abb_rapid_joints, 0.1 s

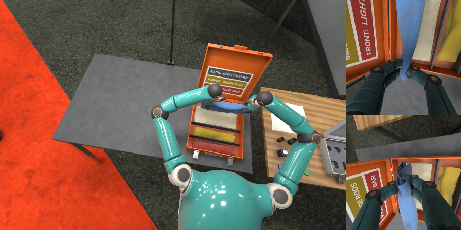R joints 133 57 -66 94 90 -100 -113, 577 -96 201, 34 -1 -94, -94 0 -34, 0, tips 0 -10 146, 12 4 147, -12 5 146. L joints 128 64 -59 100 -90 102 -115, 568 146 200, 34 0 -94, -94 -1 -34, 0, tips 0 11 146, 12 -5 148, -12 -6 147. Torso joints 316. Base. Camera -53 285 1124, 46 5 -89, 19 -98 5
T_ROB_R: MoveAbsJ [133.3,56.8,-66.2,94.2,90.0,-100.2,-112.9], vmax, fine, tool0;
T_ROB_R: g_MoveTo 0.0;
T_ROB_R: Set_thumb [0.0,-9.5,145.6];
T_ROB_R: Set_index [11.5,4.1,147.3];
T_ROB_R: Set_middle [-11.5,4.9,146.3];
T_ROB_L: MoveAbsJ [127.6,64.2,-59.5,99.7,-90.4,102.2,-115.2], vmax, fine, tool0;
T_ROB_L: g_MoveTo 0.0;
T_ROB_L: Set_thumb [0.0,11.0,146.2];
T_ROB_L: Set_index [11.5,-5.2,147.9];
T_ROB_L: Set_middle [-11.5,-5.8,147.3];
Set_torso [316.5];
Set_base [0.0,0.0,0.0];

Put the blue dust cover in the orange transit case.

T_ROB_R: MoveAbsJ [132.7,55.7,-66.5,92.6,88.1,-98.8,-113.9], vmax, fine, tool0;
T_ROB_R: Set_thumb [0.0,20.3,127.6];
T_ROB_R: Set_index [11.5,-20.6,132.7];
T_ROB_R: Set_middle [-11.5,-17.0,134.3];
T_ROB_L: MoveAbsJ [126.8,64.3,-60.0,98.5,-92.4,101.1,-116.7], vmax, fine, tool0;
T_ROB_L: Set_thumb [0.0,-20.1,127.6];
T_ROB_L: Set_index [11.5,20.8,133.7];
T_ROB_L: Set_middle [-11.5,17.9,133.8];
Set_base [0.1,0.0,0.0];
